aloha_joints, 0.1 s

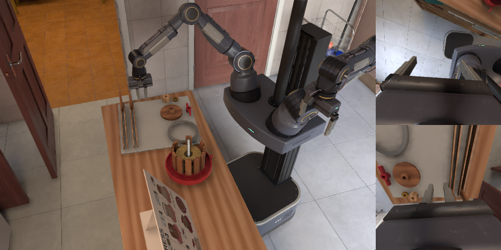R joints 20 39 6 78 -27 61 -77, 529 -374 159, -1 0 -100, 96 -27 0, 25. L joints -4 -33 -10 110 -25 100 -10, 180 359 404, 0 0 -100, 0 -100 0, 110. Torso joints 531. Base. Camera 1014 874 1233, -37 -62 -69, -85 52 0
[-0.065, -0.581, -0.168, 1.926, -0.443, 1.739, -0.166, 1.00, 0.347, 0.675, 0.099, 1.365, -0.465, 1.058, -1.344, 0.22, 0.531, 0.000, 0.000, 0.000]

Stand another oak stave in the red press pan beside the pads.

[-0.065, -0.581, -0.167, 1.926, -0.443, 1.739, -0.166, 1.00, 0.433, 0.733, 0.098, 1.212, -0.438, 1.107, -1.444, 0.22, 0.531, 0.000, 0.000, 0.000]
